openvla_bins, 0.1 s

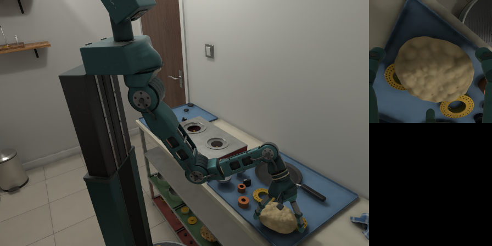R 346 330 907, 7 89 46, -58 -34 74, 148, tips 0 -86 152, 74 43 152, -74 43 151. Base. Camera 789, -7 -89 -46

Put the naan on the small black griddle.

128 131 130 128 128 128 255 128 128 128 128 128 128 128 128 128 128 128 128
